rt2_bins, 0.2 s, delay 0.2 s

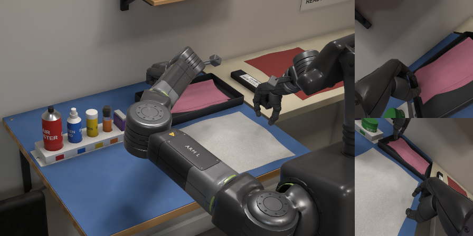R 511 -166 64, 0 2 -100, 100 0 0, 21, tips 15 21 124, 15 72 125, 7 44 74, -10 40 66, -21 39 59. L 747 16 70, 24 -4 -97, -97 8 -24, 9, tips 15 -30 125, 15 -63 126, 6 -44 74, -10 -40 66, -21 -39 59. Base. Camera -438 806 880, 69 -49 -53, -55 -83 5

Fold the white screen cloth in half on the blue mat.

0 128 128 128 128 128 128 197 128 128 128 128 128 128 128 128 128 128 128 128 128 128 128 93 131 128 129 137 129 232 128 128 128 128 128 128 128 128 128 128 128 128 128 128 128 128 128 128
